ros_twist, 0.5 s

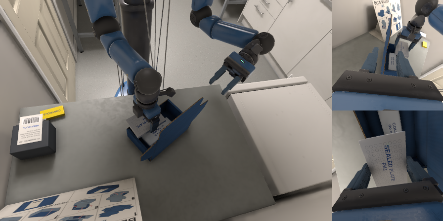R 523 -107 123, 1 0 -100, 94 35 1, 85. L 529 142 276, 41 -85 -34, -89 -45 3, 45. Base. Camera 846 -206 756, -46 25 -85, 29 95 12

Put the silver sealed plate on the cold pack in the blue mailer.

right_twist: {linear: {x: 0.022, y: 0.102, z: -0.014}, angular: {x: -0.02, y: 0.03, z: 0.19}}
right_gripper: {position: 0.082}
left_twist: {linear: {x: 0.000, y: 0.000, z: 0.000}, angular: {x: 0.00, y: 0.00, z: 0.00}}
left_gripper: {position: 0.045}
cmd_vel: {linear: {x: 0.000, y: 0.000}, angular: {z: 0.000}}
